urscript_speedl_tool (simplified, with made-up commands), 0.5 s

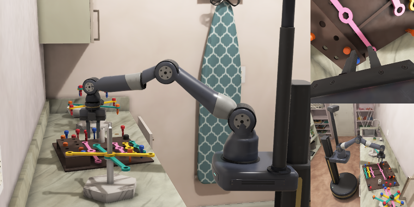R -273 506 1841, 0 100 -1, 100 0 0, 29. Base. Camera 633, 0 19 98, 100 0 0

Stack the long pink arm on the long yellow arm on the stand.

speedl(in_tool([0.083, -0.013, 0.100, 0.00, 0.00, -0.62]), a=5)
rq_move(188)
set_base([0.000, 0.000, 0.000])
